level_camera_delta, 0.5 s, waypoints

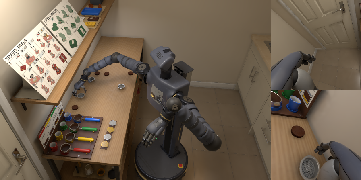R -525 1392 1533, 0 100 0, -84 0 -55, 84, tips 15 -3 124, 24 96 125, 6 97 125, -10 40 66, -21 40 59. L 83 956 709, 0 100 0, 84 0 55, 96, tips 15 12 123, 21 -106 124, 4 -106 125, -13 -107 122, -28 -104 102. Base. Camera 1440, -1 66 75, 100 1 0

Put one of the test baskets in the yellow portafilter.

R500524501500500500500t500500500i500501501m500500501r500500500l500500500 L500500500 B500500500
